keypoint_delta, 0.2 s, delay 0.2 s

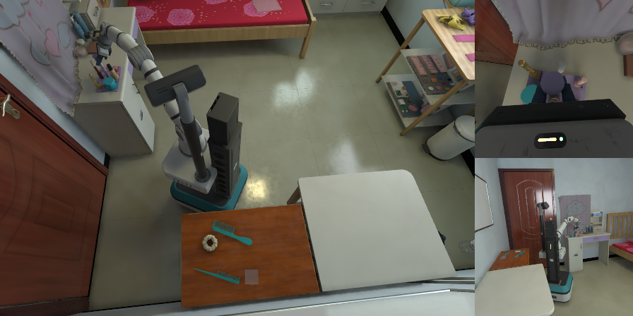R -808 1071 1164, -59 79 -19, -32 -1 95, 26. Base. Camera 1194, 2 90 44, 100 -2 0

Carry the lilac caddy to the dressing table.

R500502499507501478493500522 B500500500
